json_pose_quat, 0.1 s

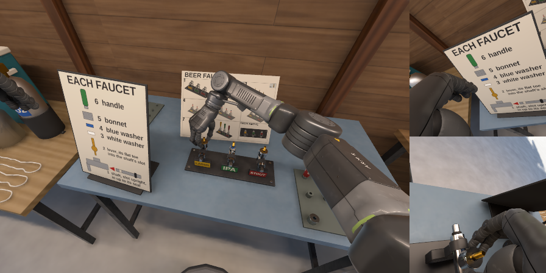R 523 -81 128, 0 -1 -100, -51 86 0, 25, tips 15 25 124, 24 66 126, 6 64 125, -10 40 66, -22 40 59. L 342 273 422, 0 -1 -100, -100 0 0, 96, tips 15 12 123, 21 -106 124, 4 -106 125, -13 -107 122, -28 -104 102. Base. Head -9 45. Camera 73 -9 619, 69 -12 -71, -16 -99 0
{"right": {"position": [0.523, -0.081, 0.128], "rotation": [0.002, 0.266, -0.964, 0.002], "gripper": 0.025, "thumb": [0.015, 0.025, 0.124], "index": [0.024, 0.066, 0.126], "middle": [0.006, 0.064, 0.125], "ring": [-0.010, 0.040, 0.066], "little": [-0.022, 0.040, 0.059]}, "left": {"position": [0.342, 0.273, 0.422], "rotation": [0.002, 0.708, -0.707, 0.002], "gripper": 0.096, "thumb": [0.015, 0.012, 0.123], "index": [0.021, -0.106, 0.124], "middle": [0.004, -0.106, 0.125], "ring": [-0.013, -0.107, 0.122], "little": [-0.028, -0.104, 0.102]}, "base": [0.000, 0.000, 0.000], "head": [-0.163, 0.794]}

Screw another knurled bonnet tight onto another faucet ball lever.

{"right": {"position": [0.523, -0.083, 0.128], "rotation": [0.000, 0.017, -1.000, 0.006], "gripper": 0.007, "thumb": [0.016, 0.041, 0.119], "index": [0.022, 0.056, 0.122], "middle": [0.006, 0.057, 0.122], "ring": [-0.010, 0.040, 0.064], "little": [-0.021, 0.040, 0.058]}, "left": {"position": [0.341, 0.270, 0.423], "rotation": [0.001, 0.707, -0.707, 0.001]}}
